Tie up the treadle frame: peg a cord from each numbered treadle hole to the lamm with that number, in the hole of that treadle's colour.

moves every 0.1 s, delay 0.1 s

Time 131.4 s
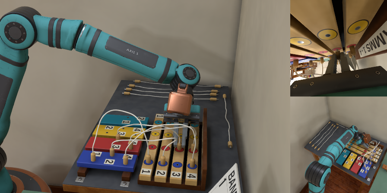C526 R527649469487560421599500484012

R500501507
hold
hold
R499500502
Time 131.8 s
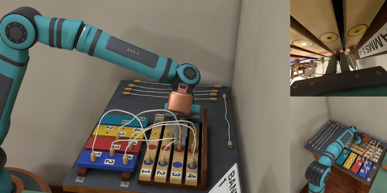C526 R527649470487560421599500484012

hold
hold
R499500502
hold
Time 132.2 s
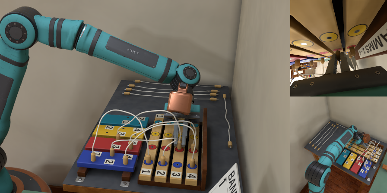C526 R527649470487560421599500484012

hold
R499504502
R499507502
R499510502
R499512502
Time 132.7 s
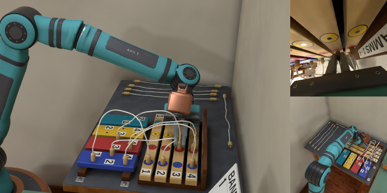C526 R527649470488560421599499484012

hold
R499508502
hold
hold
R499501501
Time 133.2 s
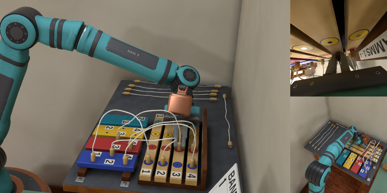C526 R527651470487560421599500484012

R499497501
R499495501
hold
hold
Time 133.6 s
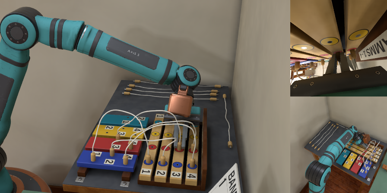C526 R527651470487561422599501484012

hold
hold
R499495501500500499510
R499495501500500499509
hold
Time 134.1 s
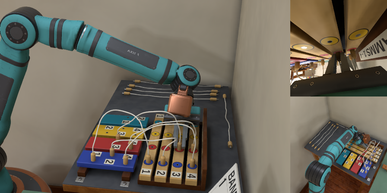C526 R527650470487562422599500484021

R499498501500500500500
R499497501
R500488506501498500500
R500476514503496500500
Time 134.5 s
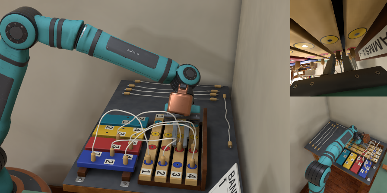C526 R527650471487562422599500484021

R496467526506491499500
R492466535509487499500
R487471542511484499500
R485479545512482500506
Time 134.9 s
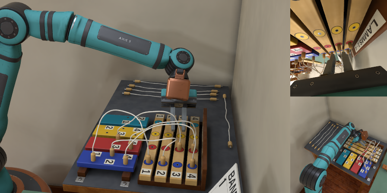C526 R526639480497568426600500496021

R483488547513481501500
R482492548513481501500
R481495548513482502500
R481497549513482503500
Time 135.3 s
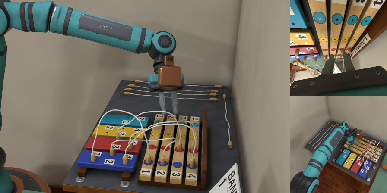C526 R520635497511578438598500519027

R482499550513482504500
R482500550513481504500
R481499550513481505500
R481499549512482506500
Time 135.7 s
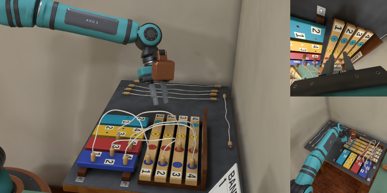C526 R513635517520588457590500543027

R481499550512482507500
R481499550511482507500
R481499550511481508500
R480499549510481508500
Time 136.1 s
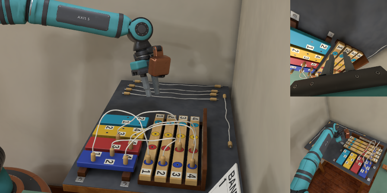C526 R507635535520594474578500563027

R481500549510482509500
R481499549510482510500
R481499550509482510500
R481499550508481511500
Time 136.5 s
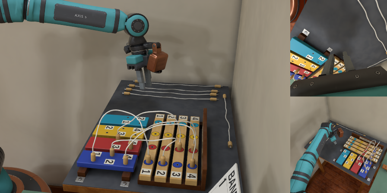C526 R501635550515598487564500577027

R480499549507481511500
R481500549507482512500
R481503548506482512500
R482506548506482512500
